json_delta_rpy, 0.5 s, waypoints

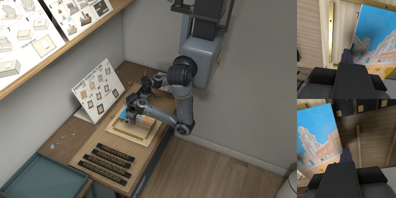R 331 4 75, 0 -2 -100, 0 -100 2, 0. L 330 202 77, 0 0 -100, 0 -100 0, 0. Base. Camera -240 1229 1370, 30 -67 -68, -90 -43 2

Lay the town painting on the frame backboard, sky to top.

{"right": {"position": {"x": 9.3, "y": 42.3, "z": -28.7}, "rotation": {"roll": 0.8, "pitch": -0.3, "yaw": 0.2}}, "left": {"position": {"x": 9.3, "y": 37.3, "z": -29.2}, "rotation": {"roll": -0.2, "pitch": 0.0, "yaw": -0.1}}}
